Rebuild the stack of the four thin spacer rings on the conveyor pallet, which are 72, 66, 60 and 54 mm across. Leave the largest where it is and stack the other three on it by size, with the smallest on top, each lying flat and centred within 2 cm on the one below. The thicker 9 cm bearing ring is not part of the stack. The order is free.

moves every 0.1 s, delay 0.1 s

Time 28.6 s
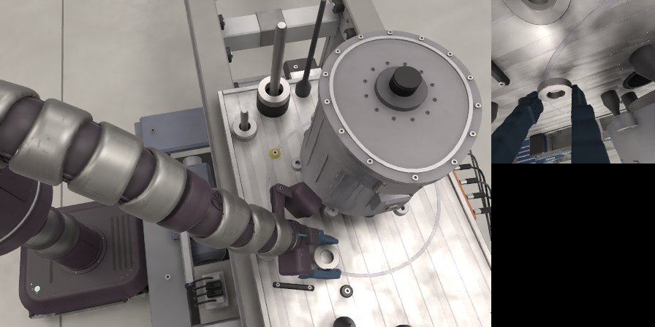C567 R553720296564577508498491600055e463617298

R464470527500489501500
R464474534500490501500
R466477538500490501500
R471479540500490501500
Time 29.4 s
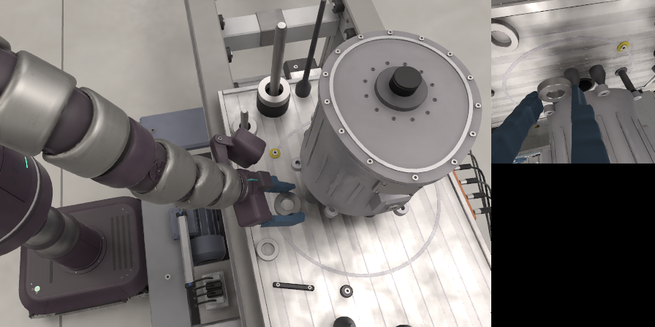C567 R527703325559577524472491596055e451592305

R475488547500491500500e499485533
R476491547500491500500e496489529
R478490548501491500500e497491530
R477492549501491500500e496492531
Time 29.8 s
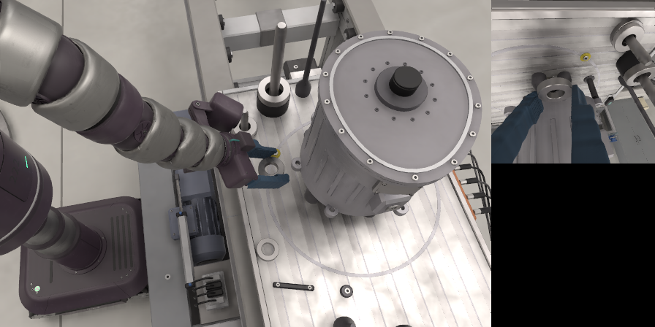C567 R518699346555577531461492592055e449585317

R477494549501491500500
R477496549500490501500
R477498549500489501500
R479499545501490500500
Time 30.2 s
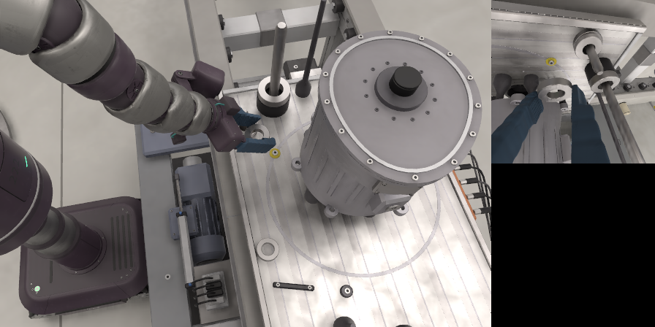C567 R510697367551578538449491586055e447582331

R482500539501491500500
R486500528501493500500
R490500519500495499500
R495499508
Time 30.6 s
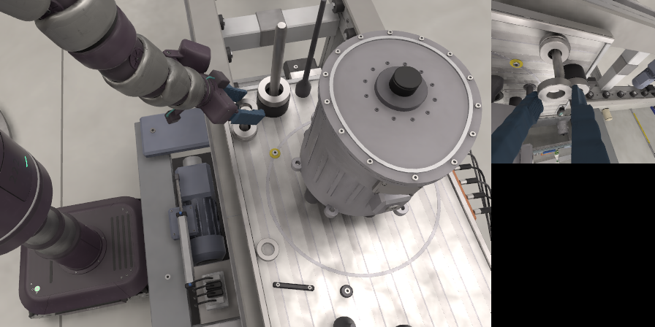C567 R502698385545577544438491578055e446582344

R498498502500499500500
hold
hold
hold
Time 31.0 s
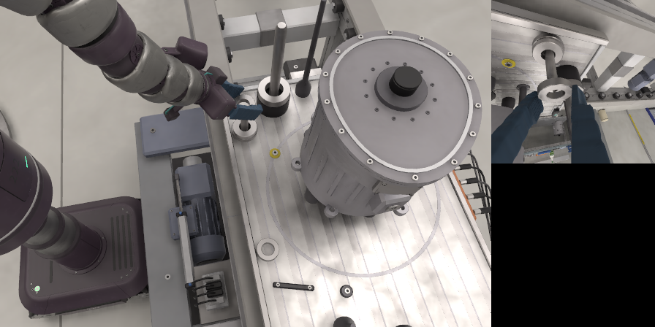C567 R502698386544577545437491577055e446582344

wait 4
R500505498501500501500
R501511497501500502500
R500518497
R498522498
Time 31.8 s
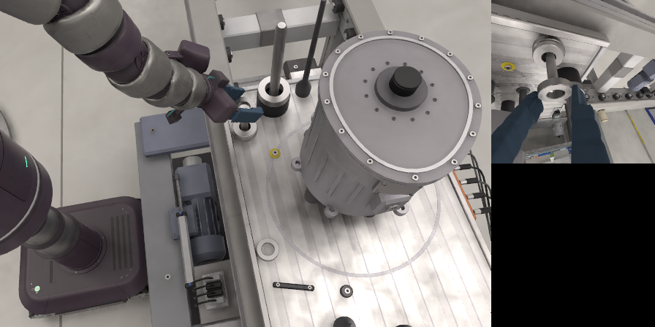C567 R502701385543578546437489577055e448585343

R498525499500501500500
R499525499
R499523500
R500516500
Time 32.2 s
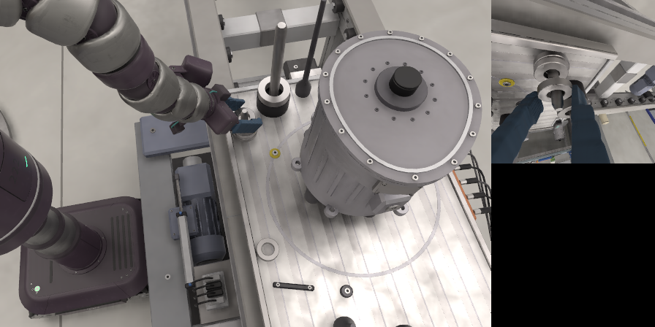C567 R502713385542578546437488577055e452596343

R499510500
R499507499
hold
hold
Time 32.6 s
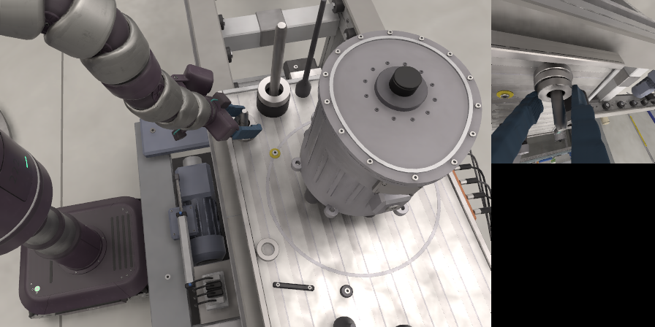C567 R502719385543578546438488577055e453602344

R498500500
hold
hold
R499498500500500500500
